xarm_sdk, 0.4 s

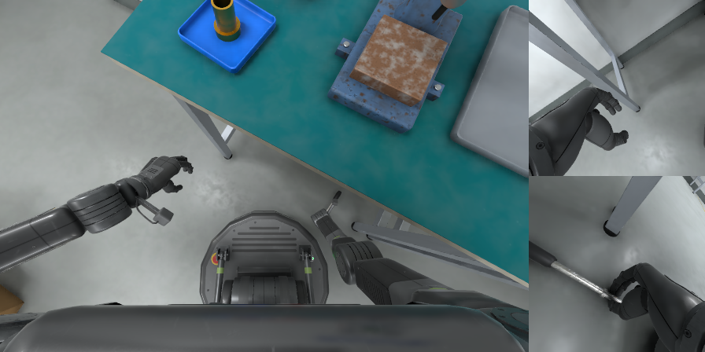R 203 -312 18, 11 12 -99, -60 -79 -16, 15, tips 15 32 124, 24 64 126, 7 60 125, -10 40 66, -21 39 59. L 371 246 469, -4 -1 -100, -94 35 4, 40, tips 15 -19 124, 23 -74 125, 6 -74 125, -10 -40 66, -21 -39 60. Base. Head 0 52. Camera 291 2 998, 16 0 -99, 0 -100 0
right.set_servo_cartesian([202.8, -312.2, 17.6, -170.6, -1.0, -37.3])
right.set_gripper_position(129)
right.move_thumb(14.9, 32.4, 124.2)
right.move_index(24.1, 63.7, 125.9)
right.move_middle(6.6, 60.3, 125.5)
right.move_ring(-9.6, 40.1, 65.6)
right.move_little(-21.5, 39.2, 59.4)
left.set_servo_cartesian([370.5, 245.9, 469.4, 177.8, -1.5, -110.5])
left.set_gripper_position(353)
left.move_thumb(15.2, -19.2, 124.0)
left.move_index(23.3, -73.8, 125.1)
left.move_middle(6.1, -74.4, 124.8)
left.move_ring(-10.0, -39.9, 65.9)
left.move_little(-21.3, -38.9, 59.9)
base.move(0.0, 0.0, 0.0)
head.move(-0.1, 52.0)

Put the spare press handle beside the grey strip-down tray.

right.set_servo_cartesian([204.7, -308.6, 15.8, -169.8, -0.9, -37.2])
right.set_gripper_position(63)
right.move_thumb(15.0, 32.7, 124.4)
right.move_index(23.8, 52.3, 125.3)
right.move_middle(6.6, 57.3, 125.7)
right.move_ring(-10.1, 40.3, 64.8)
right.move_little(-20.9, 39.1, 58.9)
left.set_servo_cartesian([370.6, 245.9, 469.4, 177.8, -1.4, -110.5])
left.set_gripper_position(357)
left.move_thumb(15.3, -18.9, 124.0)
left.move_index(23.3, -74.0, 125.1)
left.move_middle(6.0, -74.6, 124.8)
left.move_ring(-10.0, -40.4, 65.6)
left.move_little(-21.1, -38.9, 60.2)
base.move(0.1, -0.1, 0.0)
